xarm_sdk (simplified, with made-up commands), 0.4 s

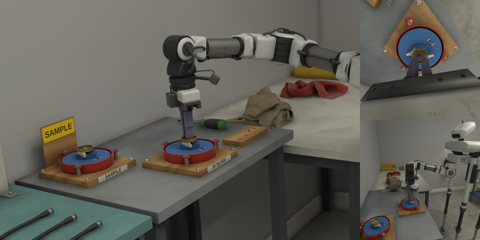R 686 265 83, 0 -2 -100, -87 50 -1, 10. Base. Camera -297 1418 526, 64 -73 -26, -77 -64 -9
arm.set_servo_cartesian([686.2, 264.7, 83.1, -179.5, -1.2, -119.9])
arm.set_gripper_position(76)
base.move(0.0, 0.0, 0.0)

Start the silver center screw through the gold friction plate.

arm.set_servo_cartesian([686.8, 264.2, 79.3, -179.6, -1.3, -120.0])
arm.set_gripper_position(54)
base.move(-0.1, 0.0, 0.0)
